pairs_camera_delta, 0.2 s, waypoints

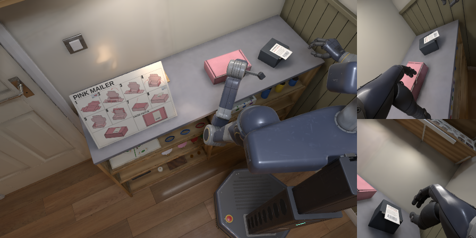R 649 -335 1210, -42 -19 89, -45 -81 -39, 17, tips 16 31 123, 23 63 125, 6 64 124, -10 40 65, -21 39 59. L 297 -204 1214, 7 41 91, -35 86 -37, 96, tips 15 12 123, 23 -106 124, 6 -106 125, -10 -40 66, -22 -39 60. Base. Camera 1961, -4 -47 -88

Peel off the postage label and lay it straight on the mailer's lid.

R: position x=-7 y=-18 z=-3 rotation rx=+4.9 ry=-7.2 rz=-3.5 grip=+9 thumb thumb_x=-1 thumb_y=-5 thumb_z=+1 index index_x=+0 index_y=+4 index_z=+1 middle middle_x=+0 middle_y=+4 middle_z=+1 ring ring_x=+0 ring_y=+0 ring_z=+1 little little_x=+0 little_y=+0 little_z=+1 | L: position x=+0 y=+0 z=+0 thumb thumb_x=+0 thumb_y=+0 thumb_z=+0 middle middle_x=+0 middle_y=+0 middle_z=+0 little little_x=+0 little_y=+0 little_z=+0 | base forward=+0 left=+0 turn_left=+0.0
